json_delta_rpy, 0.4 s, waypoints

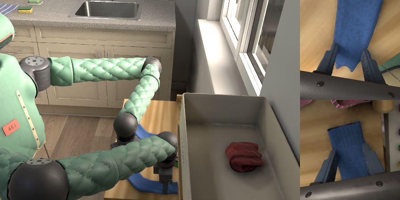R 746 20 15, 4 1 -100, 24 -97 0, 44. L 569 72 14, 0 0 -100, -69 -72 0, 43. Camera 897 -750 933, -23 79 -56, 96 29 3

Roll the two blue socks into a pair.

{"right": {"position": {"x": -0.4, "y": 3.7, "z": -0.6}, "grip": 0.23}, "left": {"position": {"x": -1.1, "y": 3.3, "z": -1.4}, "rotation": {"roll": 0.0, "pitch": 0.1, "yaw": 0.0}, "grip": 0.29}}
